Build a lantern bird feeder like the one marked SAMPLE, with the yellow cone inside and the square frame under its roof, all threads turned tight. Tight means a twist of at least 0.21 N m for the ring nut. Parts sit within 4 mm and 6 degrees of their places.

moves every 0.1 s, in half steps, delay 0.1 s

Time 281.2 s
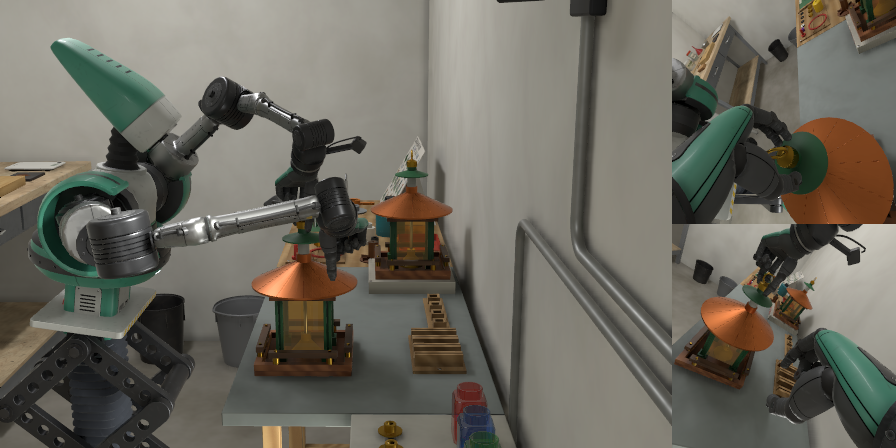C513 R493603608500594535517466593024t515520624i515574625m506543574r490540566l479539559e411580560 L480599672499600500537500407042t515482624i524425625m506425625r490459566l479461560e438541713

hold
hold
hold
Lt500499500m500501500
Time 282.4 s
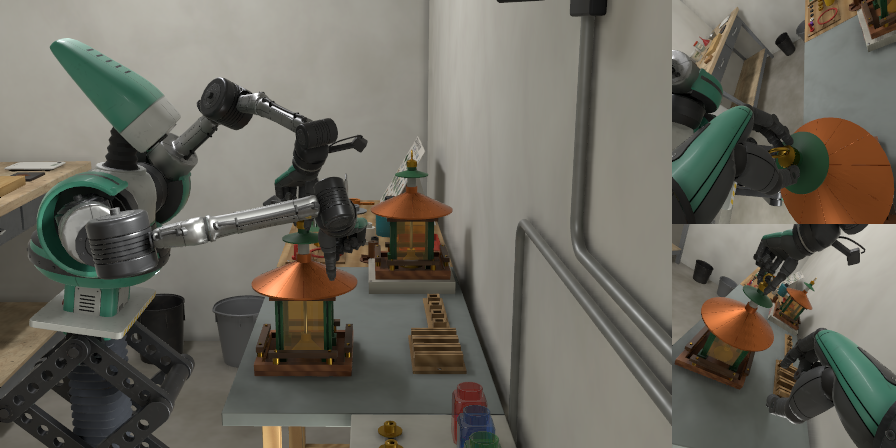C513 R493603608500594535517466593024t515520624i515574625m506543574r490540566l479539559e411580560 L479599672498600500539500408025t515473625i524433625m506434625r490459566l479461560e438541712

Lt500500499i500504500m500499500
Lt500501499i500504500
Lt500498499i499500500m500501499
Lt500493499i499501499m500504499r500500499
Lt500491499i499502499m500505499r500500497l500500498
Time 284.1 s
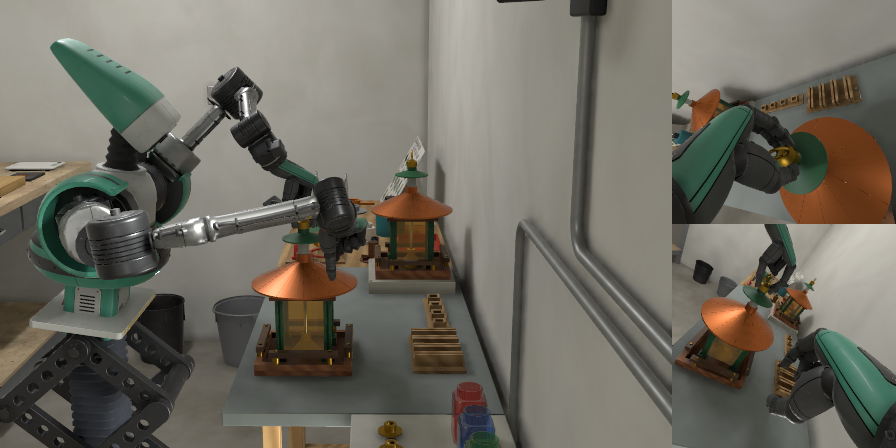C513 R493603608500594535517466592024t515520624i515574625m506543574r490540566l479539559e411580560 L479599671498600500405499470020t516471625i523437625m506436625r491459557l479460552e440538745

L498500502498598500500
L500500502498600500500e504554588
L500500502498600500500
L500500502498598500500
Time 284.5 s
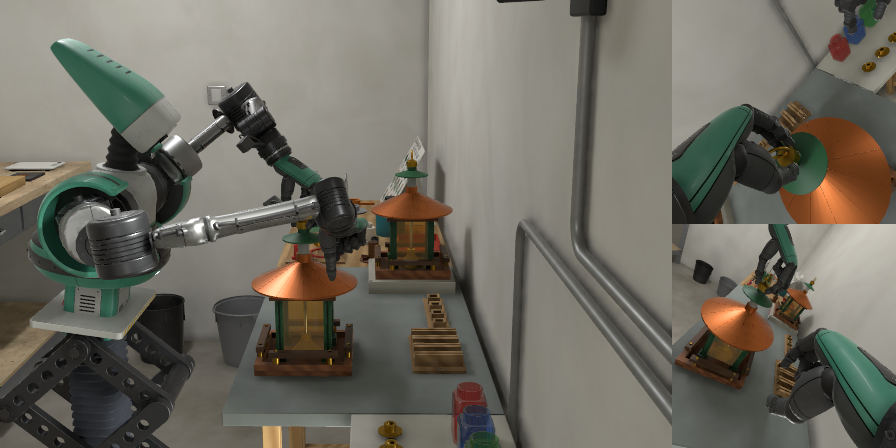C513 R493603608500594535517466593024t515520624i515574625m506543574r490540566l479539559e411580560 L479599671499600501410499544020t516471624i524437625m506436626r490458556l478459551e442548765

L500500502498598502500e515566540
L502500502498600502500
L502500500498600502500t497491498r500499499l500499500
L502500500498600502500e534554479
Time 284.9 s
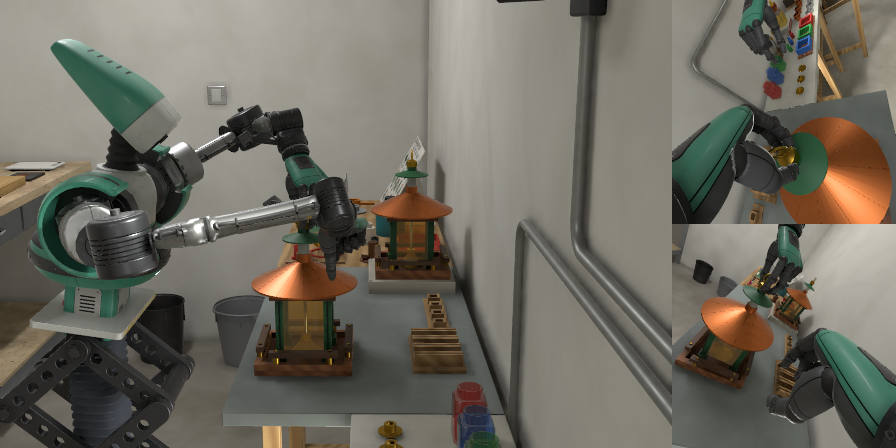C513 R493603608500594535517466593024t515520624i515574625m506543574r490540566l479539559e411580560 L479599671500600500464500593020t516471624i524437625m506436626r490458556l478459551e445562774

L502500500498598504500
L502500500498570504500
L500500498498532502500
L500500500500508502500
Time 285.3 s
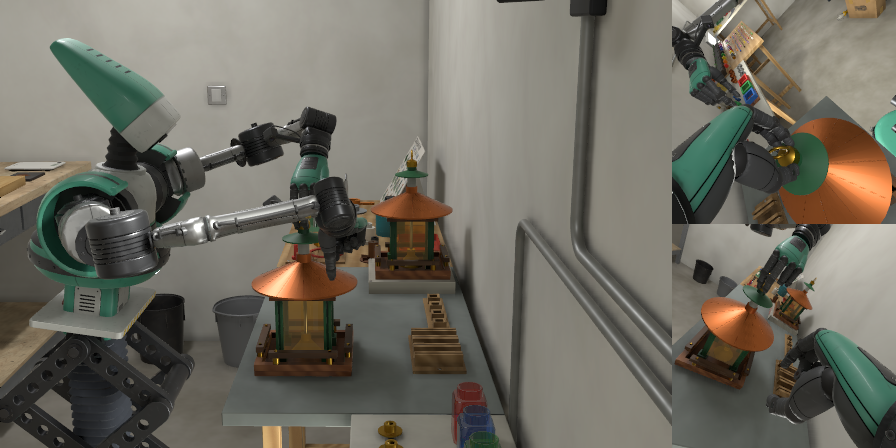C513 R493603608500594535517466593024t515520624i515574625m506543574r490540566l479539559e411580560 L479599671500600499522501598020t516471625i524437625m506436626r490457556l478458551e452572768

L500500500
Lt495490497
Rt500498501i500503501m500500502
Rt500490502i501511502m499502516
Rt500479501i504521501m499514536
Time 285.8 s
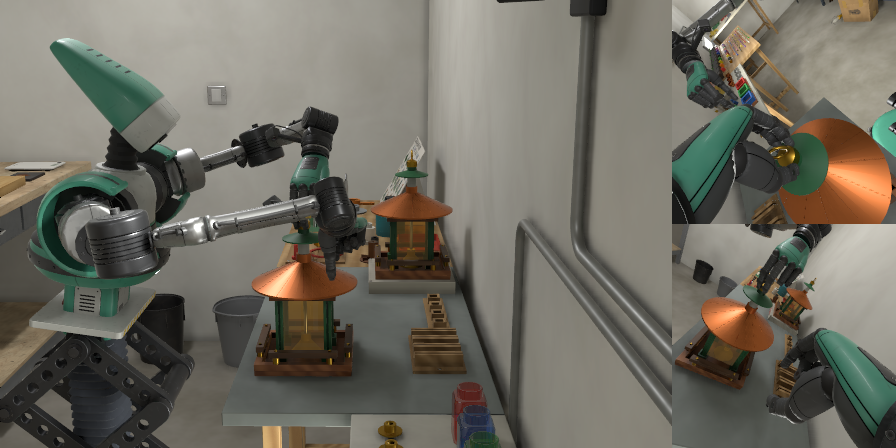C513 R493603608500594535517466593025t515519624i515575626m506543575r490540566l479539559e411580560 L479599671499600499523501597020t516471625i524437625m506436626r490457556l478458551e453572767

Rt500474499i507524499m499546546
Rt500479497i505518498m501559533
Rt500488497i505510497m501543512
Rm501523501
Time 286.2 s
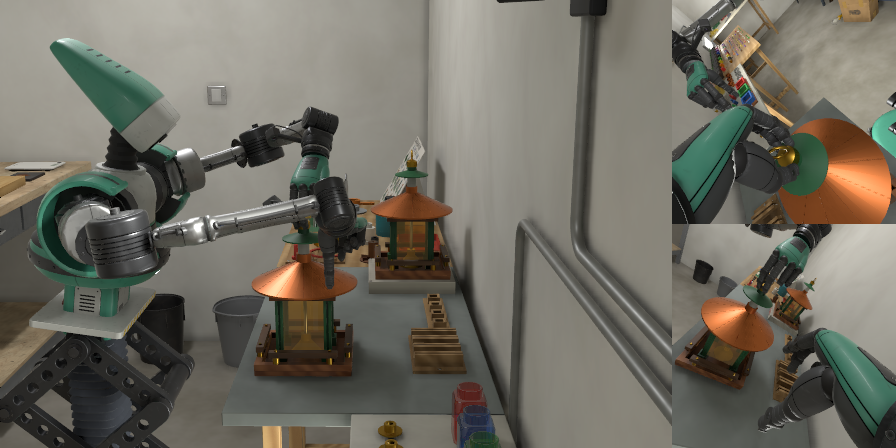C513 R493603608500594535517466593085t515492624i521601626m505583625r490540566l479539559e411580560 L479599671499600499523501597020t516471625i524437625m506436626r490457556l478458551e453572767

hold
Ri500501500
hold
hold
hold
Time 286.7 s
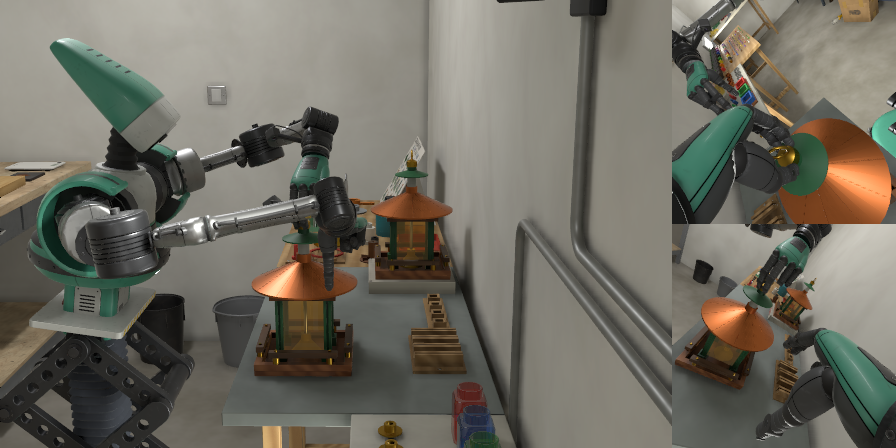C513 R493603609500594535517466593096t515488623i524606624m506606626r490540566l479539559e411580560 L479599671499600499522501597020t516471625i524437625m506436626r490457556l478458551e453572767

hold
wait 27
R482514514504504498500t500505501i500497501m500499499 Lt496491497i500503499
R463530527508508496500t500509501i500491501m500494499 Lt498496499i500501500m500502499
R447546537510512494500t500514501i500486501m500488500 Lt500501500i499500500m500499500
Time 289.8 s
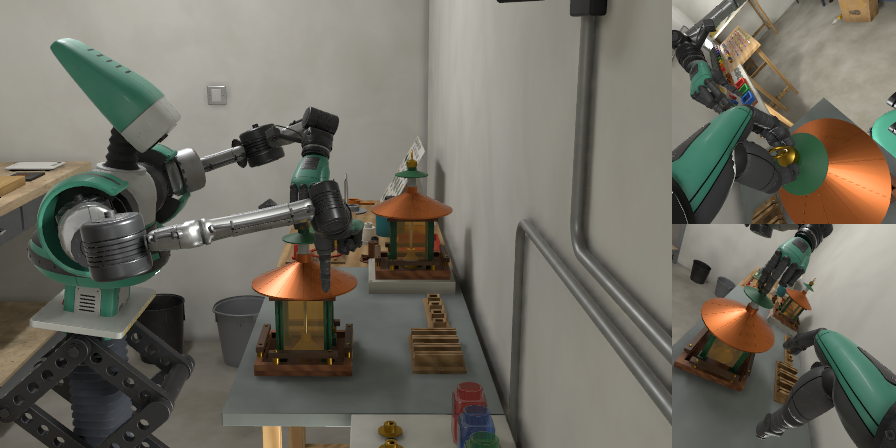C513 R490605611501593536518464592096t515491624i524604625m506605625r490540566l479539559e409581559 L479599671499600499523501597020t516471624i524437625m506436626r490457556l478458551e453572767

R441556545512512494500t500514500i500487500m500487500 Lt500501500i500499500
R439566547512512492500t500513500i500489500m501487500 Lt499502500i500498500m500498500
R443572545512512492500t500514500i500488500m501488500 Lt499502500i500497500m500498500
R451580539510510494500t500515500i500488500m500488500 Lt499504500i500496500m500496500
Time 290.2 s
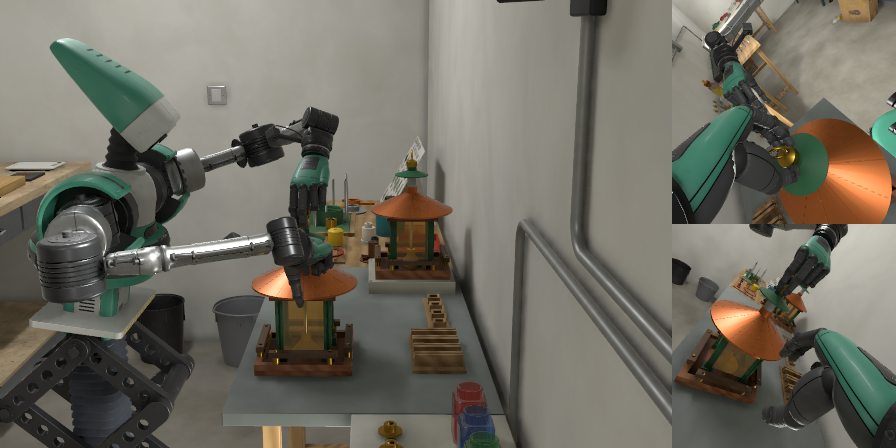C513 R478618620510590543525456586065t515508624i523587625m506589625r490540566l479539559e393587554 L479599671499600499523501597024t516474625i524435625m506434626r490457556l478458551e453572767

R459588531508508496500t500514500i500488500m500488500 Lt500508500i500491500m500491500r500502504l501502503
R470594521506506496500t500510500i500489500m500488500 Lt500507500i500492500r500501504l501503504
R482596516t500501500i500495500m500490500 Lr500502507l500501504
R494586518502500498500t500501500i500496500m500495500 Ll500501502
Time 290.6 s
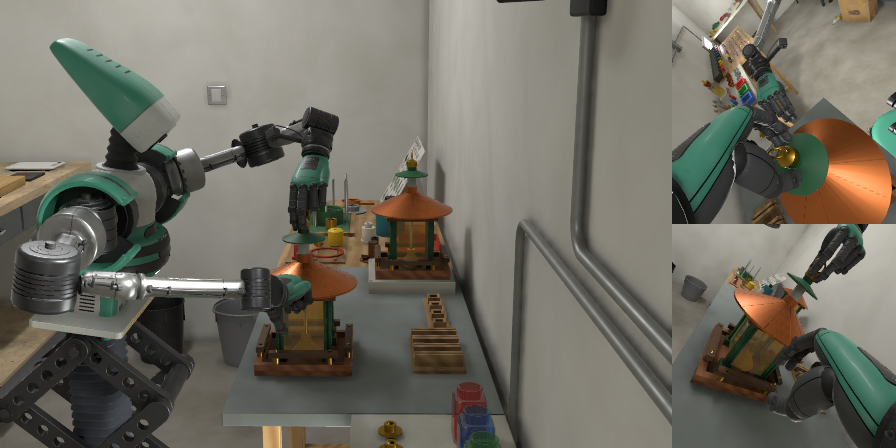C513 R470638627515587548528450582035t515523624i524572625m507574625r490540566l479539559e384590553 L479599671499600499523501597040t515481625i524426626m506426626r490459559l479460554e453572767

R503572524m499500500 L500500500500492500500i500499500m501499500r500500504l500500502
R511554534t500506499i500496499m500499499r500500498l500501499 L500500500500458500500r500500502e481480526
R517538544t500499500i500499500m500500501r499500500l500500501 L500498502502422500500r500500502l501500502
R517528552t500503500i500498500m500497500r500500499l500501500 L498498502502406500500
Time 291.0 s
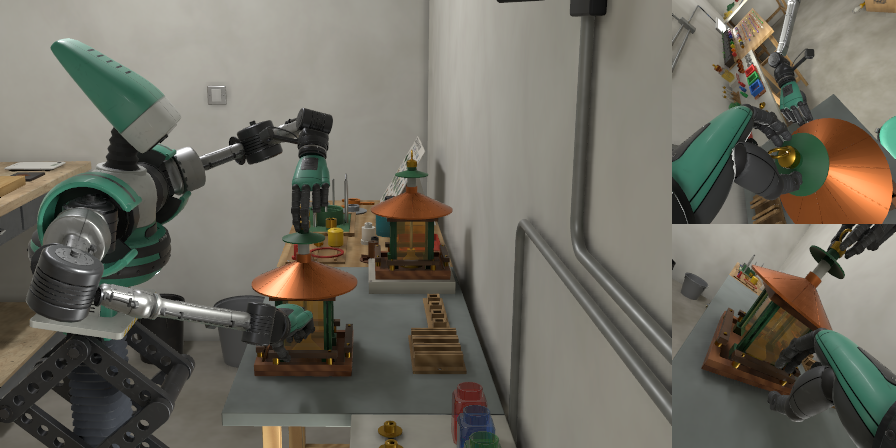C513 R472652633515586548528449582029t515525624i524568625m506571625r490540565l479539559e390593554 L479600671499600500501500600042t515482625i524425626m507425626r490459564l478460556e451570769

R517522552t500499500i500501500m500499500r500500501l500500501 L496498500500402500500r500500502l500500502e464440519
R513518540t500503500i500499500m500499500 L498498500500400500500r500500501l500500502
R507514524t500499500i500501500 L500498498500400500500
R504514510 L500500498500402500500e483434460
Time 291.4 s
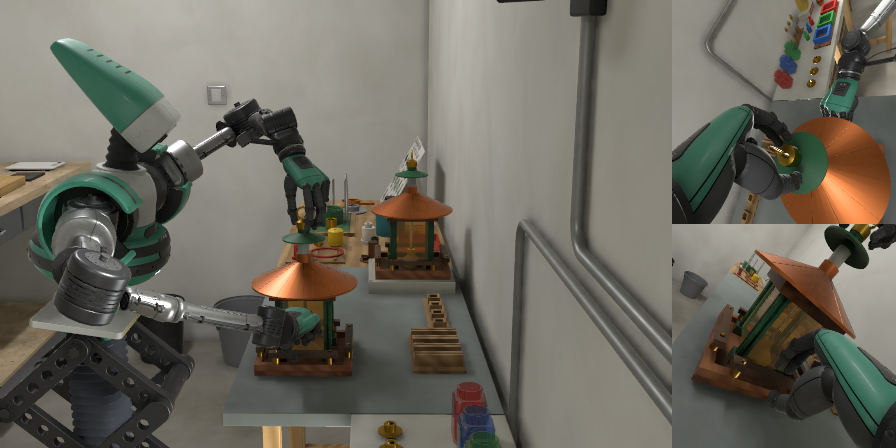C513 R475657643515586548528450582028t515526624i524568625m506569625r490540566l479539559e399596556 L479599672498600500434499575042t515482625i524425626m507425626r490460566l478461559e444558773

R502516504 L498500498500402500500
R500516500 L498500498502400500500e492438424
R498514500e500512502 L500500498502400502500
R498508500e494512500 L500498498502402502500
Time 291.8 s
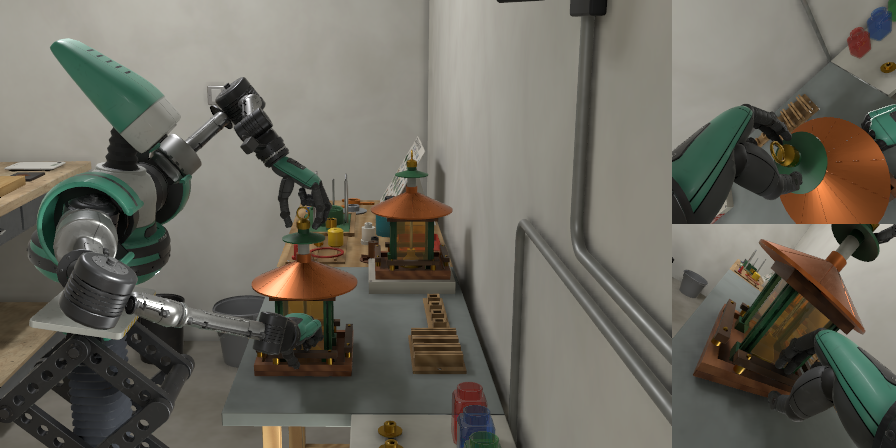C513 R475660644516586548528449582030t515524624i524569625m506569625r490540566l479539560e401597556 L479599671499600499401499511042t515482625i524425626m507425626r490460566l478461559e441545762

Re498506500 L500500500502402502500
R500506500 L500500500502400502500
L500496500502408502500e498490410
L498476498502442502500
